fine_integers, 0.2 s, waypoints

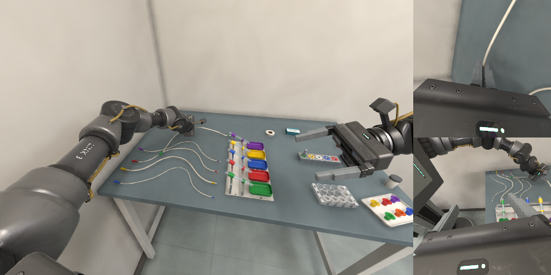R 486 -101 286, -24 90 -37, 95 29 10, 110. L 851 382 44, 80 15 -58, -55 -22 -81, 3. Camera 133 31 543, 76 28 -58, 35 -94 0
48644,-10092,28612,-11716,-17096,-9165,11000,85057,38175,4414,-18721,13751,-8218,310

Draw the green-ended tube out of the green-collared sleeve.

48606,-10109,28626,-11710,-17094,-9165,11000,86011,38203,3454,-18680,13679,-8255,6
